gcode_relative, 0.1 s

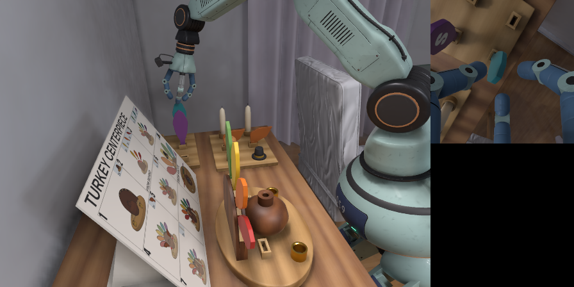R 469 -392 166, 26 4 -97, 4 -100 -3, 37, tips 0 -27 146, 23 13 147, -23 14 146. Base. Camera 427 559 481, -7 -88 -47, -99 11 -6

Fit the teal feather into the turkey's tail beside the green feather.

G91 G1 X0.1 Y-0.2 Z-10.2 A0.0 B0.0 C0.0 S16.8
M100 (thumb) 0.0 2.7 0.0
M100 (index) -1.8 -1.0 0.1
M100 (middle) 2.0 -1.1 0.1
